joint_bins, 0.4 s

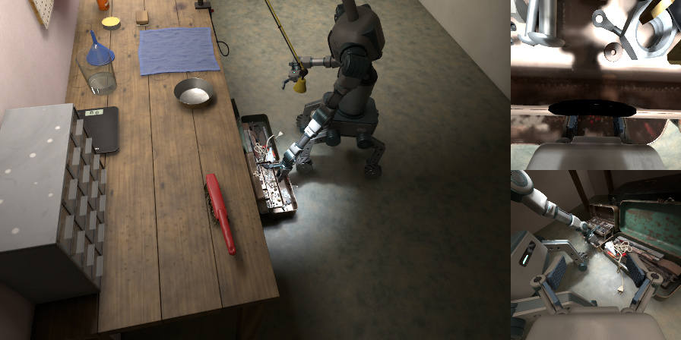R joints 8 11 13 92 93 -87 92, 355 -168 358, 20 96 -22, 91 -26 -32, 96. L joints 39 -7 47 30 -12 -20 159, 381 291 20, 22 6 -97, 28 -96 0, 29. Torso joints 33. Base. Camera 541 1596 1837, 0 -60 -80, -100 -7 6

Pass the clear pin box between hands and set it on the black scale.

128 128 128 128 128 128 128 255 128 129 128 127 130 128 127 68 128 128 128 128
